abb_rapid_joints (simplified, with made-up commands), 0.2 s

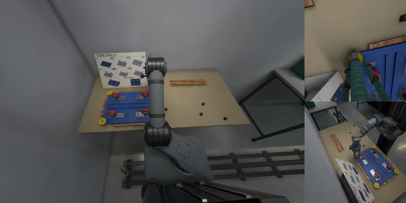R joints -58 59 52 74 -18 64 41, 602 116 35, 0 -1 -100, -87 -50 0, 47. Torso joints 732. Base. Camera 11 164 734, 56 -4 -83, -6 -100 0
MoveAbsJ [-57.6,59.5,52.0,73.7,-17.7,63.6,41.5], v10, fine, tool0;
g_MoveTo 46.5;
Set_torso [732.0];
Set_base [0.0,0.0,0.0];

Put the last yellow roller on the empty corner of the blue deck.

MoveAbsJ [-57.6,59.4,52.0,73.6,-17.7,63.7,41.4], v10, fine, tool0;
g_MoveTo 56.7;
